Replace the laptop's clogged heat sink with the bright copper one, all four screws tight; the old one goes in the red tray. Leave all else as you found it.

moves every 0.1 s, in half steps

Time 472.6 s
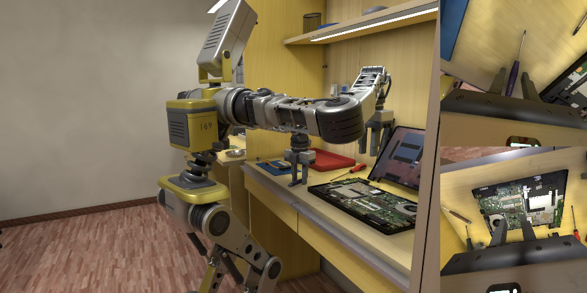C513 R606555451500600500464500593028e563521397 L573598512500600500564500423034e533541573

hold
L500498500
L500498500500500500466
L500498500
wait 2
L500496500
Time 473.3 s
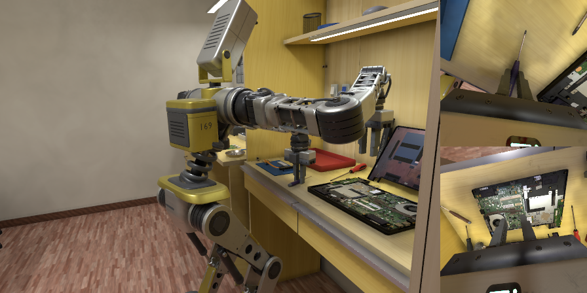C513 R606555451500600500464500593028e563521397 L573597512500600500564500423015e534541573

L500480500
L500462500
L503446497498492500500
L506438491498482498500
L509454486499466496500
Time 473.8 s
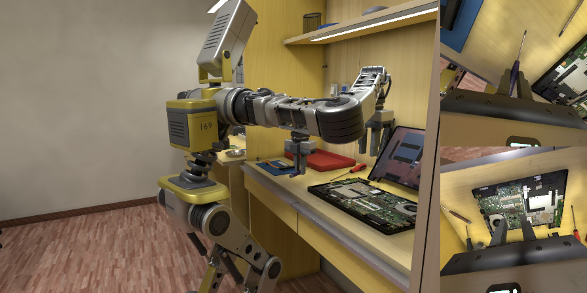C513 R606555451500600500464500593028e563521397 L574586511501600499569499427015e535536573

L513478480497454493500
L517488477496448491500
L520490476494446490500
L518490475490446490500
L517490477488448487500
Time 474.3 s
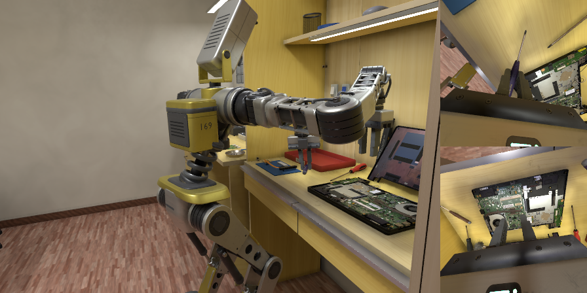C513 R606555451500600500464500593028e563521397 L578582505510599497594490468015e536537568

L519488478489448485500
L520488476487450483500
L520488476484452480500
L520488476480452479500
L522488476478454477500
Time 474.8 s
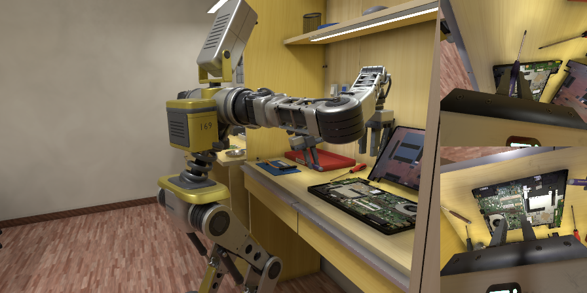C513 R606555451500600500464500593028e563521397 L584578499529595492595473517015e535540566

L522488476477458476500
L519488478473462476500
L519488478469464473500
L521486478467466472500
R500500502 L522484476465468472500e487528503
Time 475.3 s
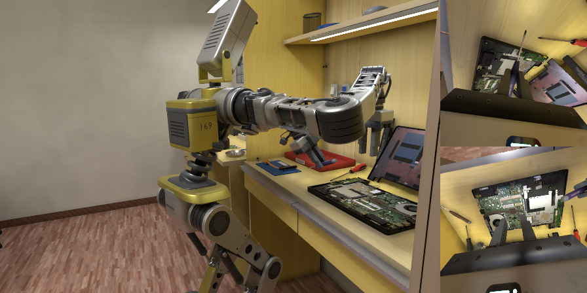C513 R606555451500600500464500593028e563521397 L589575493553583484575463554015e533547567

R498496510500492500500 L522484476463474471500
R494490519500484500500 L520484476462478469500
R490482535500472500500 L519482478460482469500
R487476548500460500500 L519482478460486469500
R485472558500454500500 L520480476458492468500
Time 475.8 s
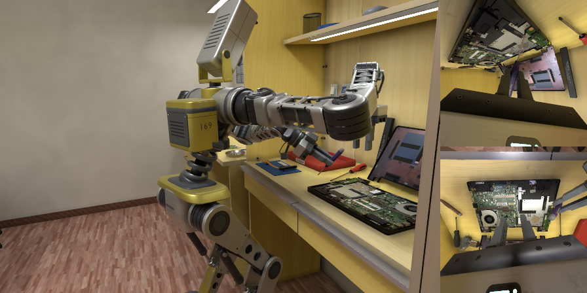C513 R604552459500600500445500584028e569519400 L595570486580553471548472583015e527558567

R485472560500452500500 L518480475456496466500
R485472560500452500500 L515478477456500466500e462550496
R486472556500456500500 L515478479458502466500
R488476546502462500500 L513480480465502472500
R490482537502470500500 L510484484471502475500
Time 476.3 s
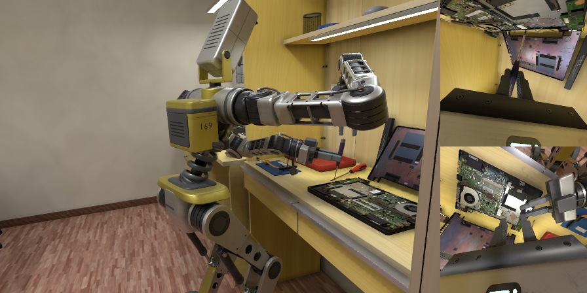C513 R600544474500600500415500553028e582516409 L599564479590514458543494590015e516572564

R492488525500480500500 L506488489480502481500
R496496518500486500500 L503494495488502489500
R498516508 L501496496493502494500
R500540502
R500560500
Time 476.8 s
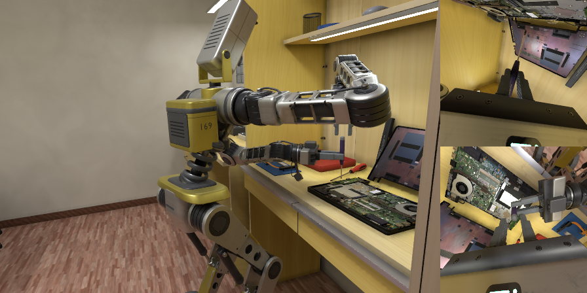C513 R599545478500600500410500543028e584515412 L600563477590500456544500590015e510577560

R500568500
R500556498
R500538500
R500518500
hold
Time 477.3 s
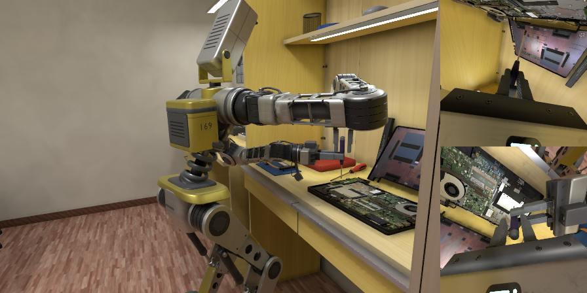C513 R599560478500600500410500543028e581517409 L600563478590500456544500590015e510577560

R500500500
hold
R500500500500500500493
hold
hold
hold
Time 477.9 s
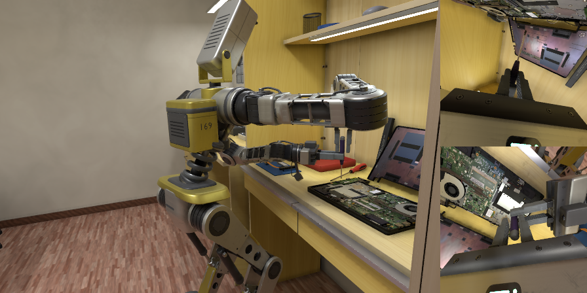C513 R599560478500600500410500543021e581517409 L600563478590500456544500590015e510577560

R500500500500500500479
hold
hold
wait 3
L500500502500498500521
hold
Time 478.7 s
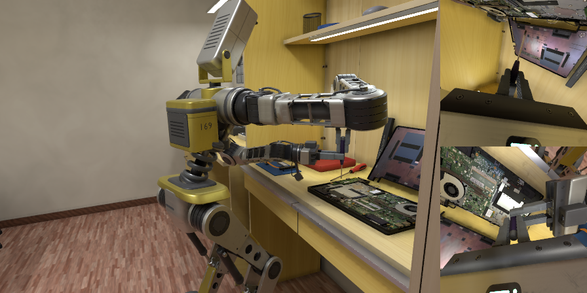C513 R599560478500600500410500543013e581517409 L600563478590500456544500590016e510577560

hold
hold
L493500503
L484500507
L468502514
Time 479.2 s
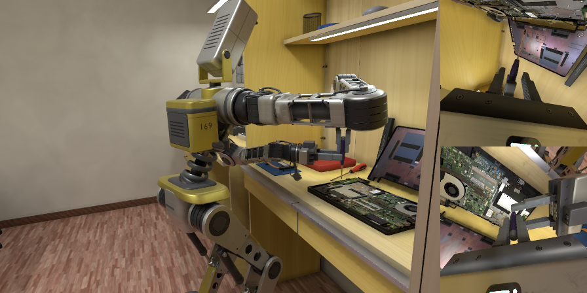C513 R599560478500600500410500543013e581517409 L599563478590500457543500590036e509578560

L454502523e478510536
L447500525e475510540
L452498522e473512531
L464500517e475510521
L475500511e482506515
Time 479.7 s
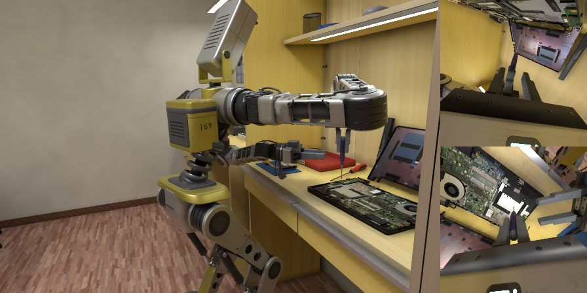C513 R599560478500600500410500543013e581517409 L586563484590500457543500590036e502581569

L486500507e490504508
Le495502503
hold
hold
hold
R510498490500548500500 L500500500
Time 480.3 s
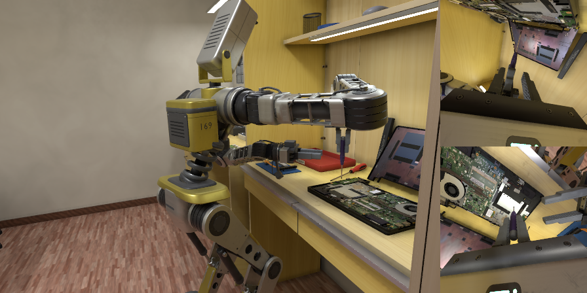C513 R599560478500600500410500543013e581517409 L585563485590500457543500590036e501581570

R521498478500596500500
R527500471500612500500
R529500470500612500500
R532498468500612500500
R532500468500614500500
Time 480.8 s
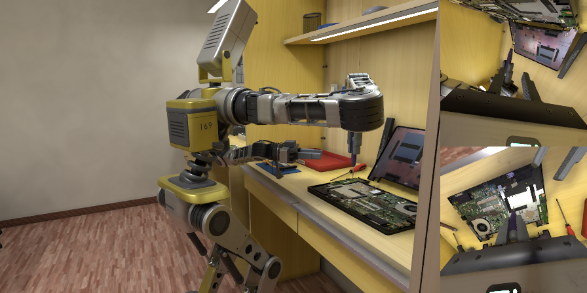C513 R606559471500600500488500599013e577517406 L584563485590500457543500590036e501581570

R530500468500614500500e488504489
R529504470500612500500e490506490
R527510471500612500500e492504492
R524516475500614500500e492502492
R521522478500614500500e492502492
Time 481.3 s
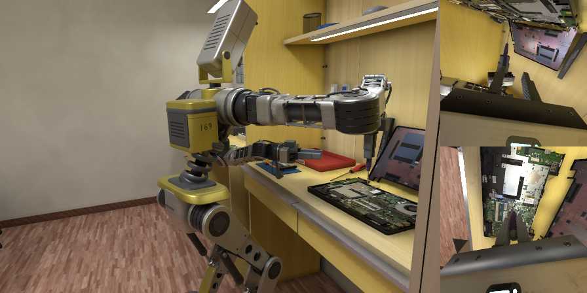C513 R613561463500600500575500566013e574518404 L585563485590500457543500590036e501582570

R521528480498612500500e493500492
R518528483498612500500e495500495
R511524488500606500500e495500495
R506514493500566498500e497500495
Re498500498
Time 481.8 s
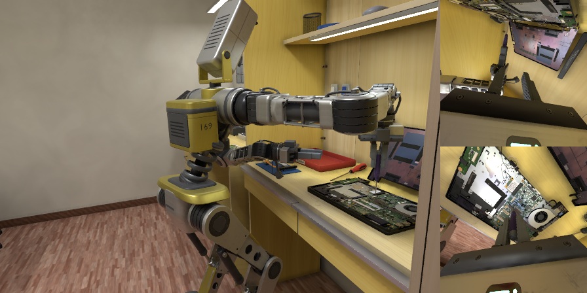C513 R618568458500600500595500468013e573518403 L585563485590500457543500590036e501582570

R500500500500502500500
hold
R500500500500500500500
R500500500500506500500
R500500500500512500500
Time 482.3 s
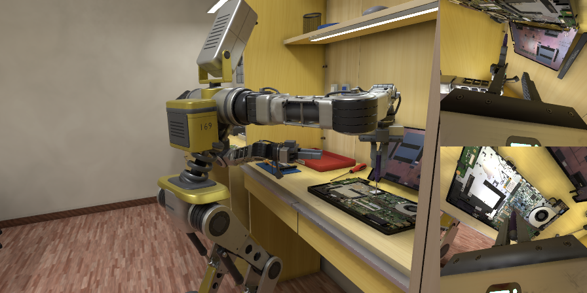C513 R618568458500600500593500464013e573518403 L585563485590500457543500590036e501582570

R500508500
R500514500
R500510498
hold
hold
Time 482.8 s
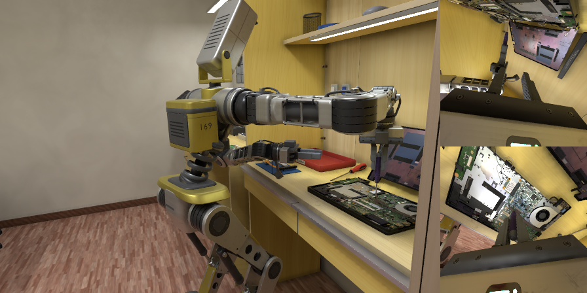C513 R618569458500600500593500462013e572518402 L584563485590500457543500590036e501582570

R500506500500450500500
R500506500500400500500
R500506500500384500500
R500506498500382500500
R500506498500380500500e500506500 Le500498500
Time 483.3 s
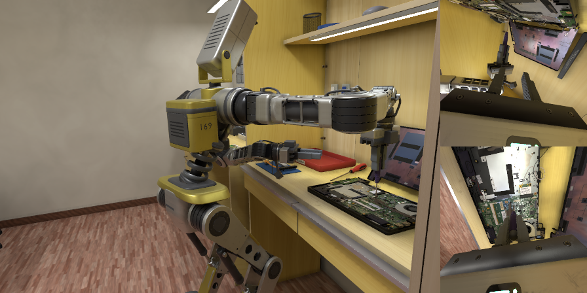C513 R618569458500600500586500551013e572518402 L584563485590500457543500590036e501582570

R500506498500380500500
R500506498498380500500
R500508498498380500500
R500508498500380500500
R500508498500380500500
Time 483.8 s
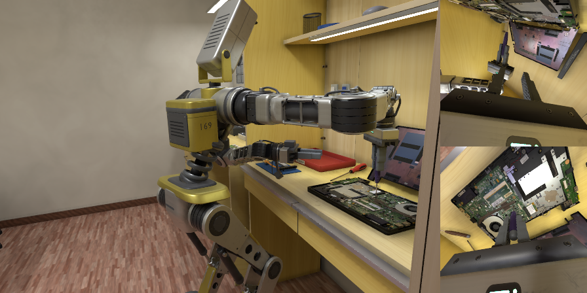C513 R618569458500600500492500600013e572518402 L584563485590500457543500590036e501581570

R502508498500380500500
R502508498498380500500e502504498
R502508500498380500500e502504498
R502508500500380500500e500502498
R502508498500380500500e498500500
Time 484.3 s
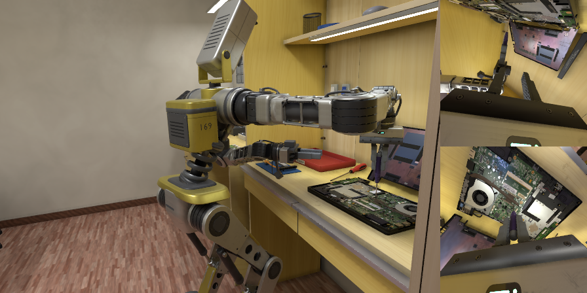C513 R618569458500600500411500546013e572518402 L584563485590500457543500590036e501582570

R500508500500380498500e498500498
R500508500500380498500e498500500
R502508500500380500500e500500500
R502508500500382500500e502500500
R500508500500380500500e500500500
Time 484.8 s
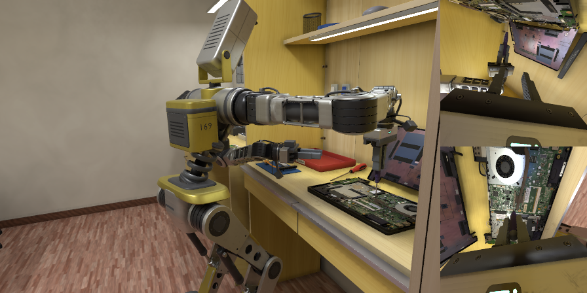C513 R618569458500600500420500440013e573518403 L584563485590500457543500590036e501582570

R500508500500380500500e498500500
R500508500500380500500e500500500
R500508500500380500500e500500500
R500508500500380500500e498502500
R500508500500380500500e498502500
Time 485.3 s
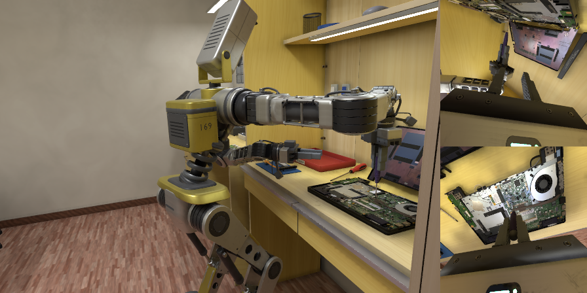C513 R618569458500600500531500405013e573518403 L584563485590500457543500590036e501582570

R500508500500388500500e498500498
R500508500500430500500e498500498
R500506500
R500502498
R500496498500506500500
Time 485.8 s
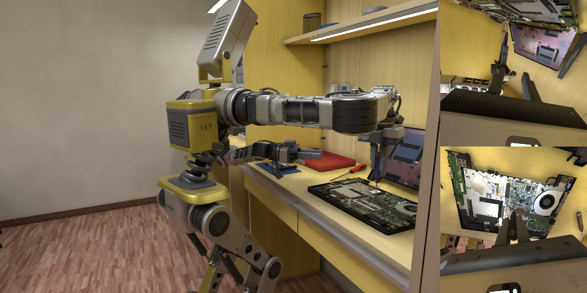C513 R618569458500600500566500425013e573518403 L585563485590500457543500590036e501582570

R500496500500548500500
R500498500500594500500
R500500500500614500500
R500498500500618500500
R500500500500618500500
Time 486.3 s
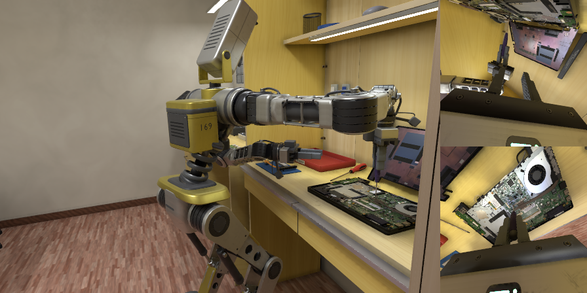C513 R618569458500600500491500400013e573518402 L585563485590500457543500590036e502582570

R500500500500618500500
R498500500500618500500e500506500 Le500498500
R500500500500618500500
R500500500500618500500
R500500500500618500500
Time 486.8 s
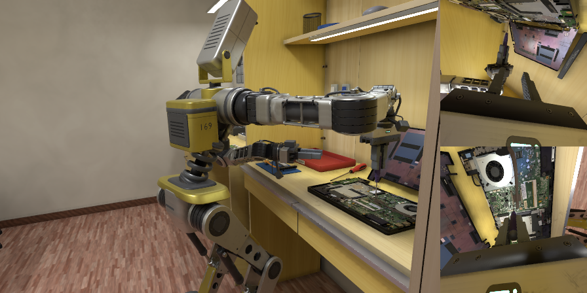C513 R618569458500600500403500475013e572518402 L585563485590500457543500590036e502581570

R500500500500616500500
R500500500500618502500
R500500500500618500500
R498500500500618500500
R500500500500618500500e500506500 Le500498500
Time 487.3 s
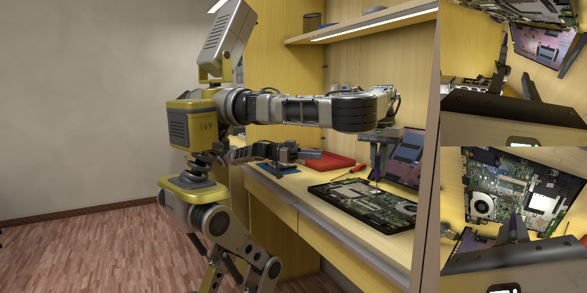C513 R618569458500600500435500576013e572518402 L584563485590500457543500590036e501581570

R500500500500618500500
R500500500500618500500
R500500500500618500500
R500500500500618500500
R500500502500618500500
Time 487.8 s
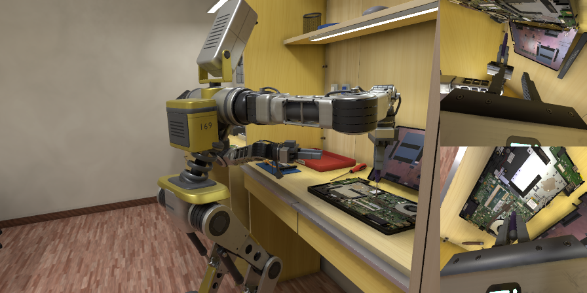C513 R618569458500600500541501591013e573518402 L585563485590500457543500590036e501581570

R500500500500618500500
R502500500500618498500e500504498
R500500500500618500500
R500500500500618500500
R500500500500618500500
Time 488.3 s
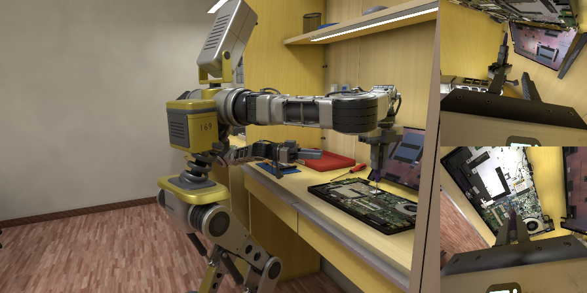C513 R618569458500600500600500503013e573518403 L585563485590500457543500590036e502582570

R500500500500610500500
R500506500500568500500
R500510500500524500500
R500508500
hold
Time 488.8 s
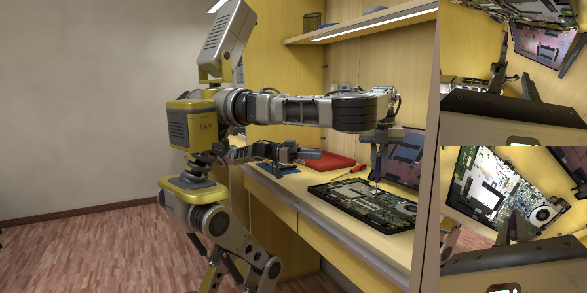C513 R618569458500600500592500461013e573518403 L584563485590500457543500590036e502581570

hold
R500506500500448500500
R500506500500398500500
R500506500500382500500
R500506500500380500500
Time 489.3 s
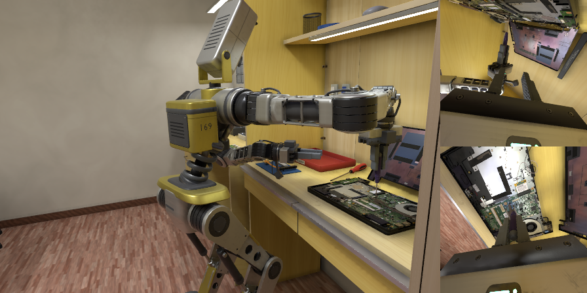C513 R618569458500600500595500530013e573517403 L584563485590500457543500590036e502582570

R500506500500380500500
R500506498500380500500
R500506498500380500500
R500506498500380500500e500504498
R500506500500378500500
